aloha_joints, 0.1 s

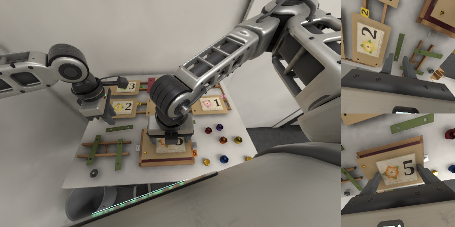R joints 94 26 -104 136 -97 78 -56, 249 -63 845, 1 0 -100, -24 -97 -1, 97. L joints 90 38 -95 114 88 -85 -21, 384 116 862, 0 0 -100, -99 13 0, 26. Torso joints 344. Base. Head -17 55. Camera 109 -21 1206, 55 -17 -82, -29 -96 0
[1.562, 0.667, -1.654, 1.997, 1.527, -1.491, -0.367, 0.24, 1.648, 0.454, -1.823, 2.373, -1.688, 1.367, -0.974, 0.88, 0.344, 0.000, 0.000, 0.000, -0.297, 0.960]

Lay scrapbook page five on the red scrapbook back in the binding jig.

[1.562, 0.667, -1.654, 1.998, 1.527, -1.491, -0.367, 0.24, 1.640, 0.452, -1.833, 2.371, -1.703, 1.363, -0.973, 0.78, 0.344, 0.000, 0.000, 0.000, -0.297, 0.959]
